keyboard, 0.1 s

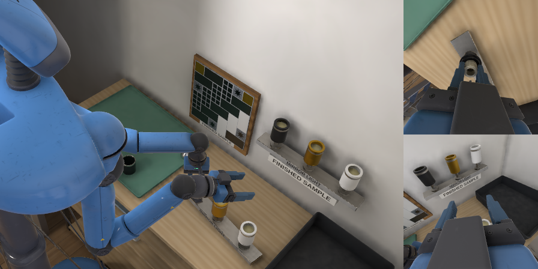R 232 1214 918, 90 32 30, 32 0 -95, 72. L 84 1475 1130, 1 100 0, 100 -1 2, 29. Base. Camera 1573, 5 73 68, 100 -8 0

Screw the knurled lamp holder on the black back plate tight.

L> e11 x12
